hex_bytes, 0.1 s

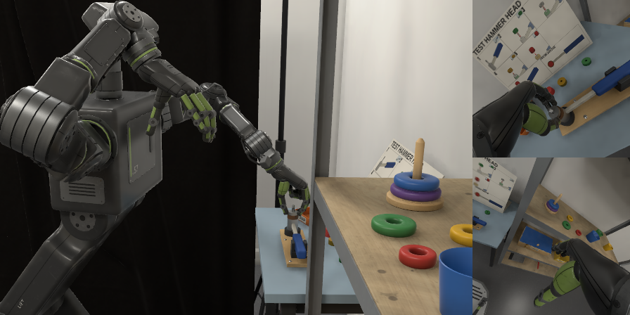R -103 212 1000, 0 100 0, 97 0 -23, 96, tips 15 -12 123, 21 106 124, 4 106 125, -13 107 122, -28 104 102. L 174 551 1507, 1 100 0, -100 1 3, 23, tips 15 -27 125, 24 -65 125, 6 -64 125, -10 -40 63, -21 -39 57. Base. Camera 636, 0 25 97, 100 -1 0

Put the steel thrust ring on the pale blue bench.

8008008008008008000008008008008008008008008008008008008008008008008007FF7A6800800800EC68097EF7F38008008008008008008018017F07F97FF7F0800800800
